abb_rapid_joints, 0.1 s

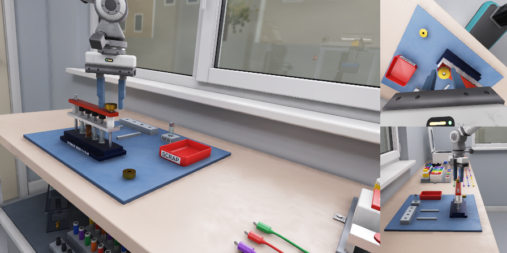R joints 40 19 103 0 57 -80, 448 -319 158, 1 0 -100, -65 76 -1, 36. Torso joints 429. Base. Camera 68 -847 284, 78 57 -26, 61 -79 10
MoveAbsJ [39.6,18.9,103.0,0.4,57.3,-80.4], vmax, fine, tool0;
g_MoveTo 36.2;
Set_torso [428.9];
Set_base [0.0,0.0,0.0];

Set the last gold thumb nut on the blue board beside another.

MoveAbsJ [39.4,19.3,102.6,0.0,57.8,-51.5], vmax, fine, tool0;
Set_base [0.1,0.0,0.0];
